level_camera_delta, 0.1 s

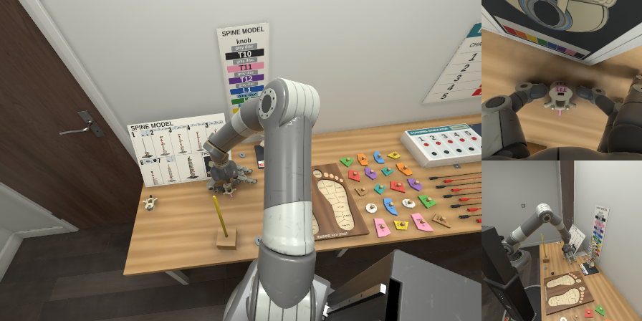R -128 853 544, 1 100 1, 93 -1 36, 48, tips 0 -37 158, 30 125 157, 0 35 161, -30 122 159. Base. Camera 858, -6 77 63, 100 8 0

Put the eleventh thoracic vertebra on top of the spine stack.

R500500500500500500495t500504499i500500500m500496499r500503498 B500500500
